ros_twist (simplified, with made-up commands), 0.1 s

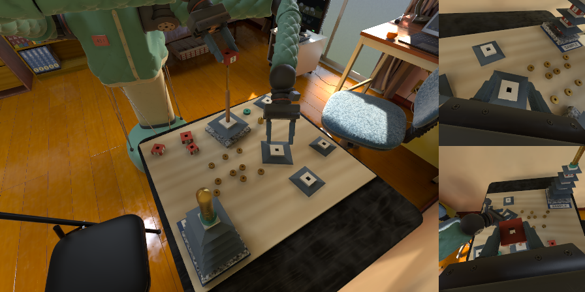R 594 426 1061, 64 39 -67, 52 -86 0, 46. L 740 574 813, 72 -20 -67, -26 -96 0, 61. Camera 1132 310 1319, -63 9 -77, 19 98 -4

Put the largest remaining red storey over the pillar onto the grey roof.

right_twist: {linear: {x: 0.004, y: 0.005, z: -0.028}, angular: {x: 0.00, y: 0.00, z: 0.00}}
right_gripper: {position: 0.041}
left_twist: {linear: {x: -0.002, y: -0.004, z: -0.069}, angular: {x: 0.00, y: 0.00, z: 0.00}}
left_gripper: {position: 0.061}
